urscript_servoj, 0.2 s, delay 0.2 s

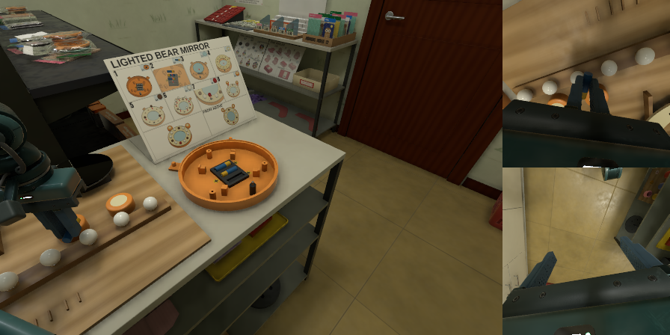R joints -9 116 23 121 -62 87 -143, 341 -338 208, 0 0 -100, 0 100 0, 110. L joints 94 104 -92 129 -89 92 53, 273 424 83, -1 -1 -100, -46 89 -1, 13. Torso joints 310. Base. Head 17 39. Camera 111 25 449, 74 23 -63, 30 -96 0
servoj([-0.1652, 2.0174, 0.3997, 2.1045, -1.0863, 1.5218, -2.4922]) # right
rq_move(0) # right
servoj([1.6420, 1.8156, -1.6090, 2.2519, -1.5516, 1.6090, 0.9194]) # left
rq_move(225) # left
set_torso([0.310])
set_base([0.000, 0.000, 0.0000])
set_head([0.3007, 0.6823])

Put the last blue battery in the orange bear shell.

servoj([1.5993, 1.3697, -1.5852, 2.0996, -1.5475, 1.5773, 0.8150]) # left
rq_move(238) # left
set_base([0.000, 0.000, -0.0001])
set_head([0.2994, 0.6822])
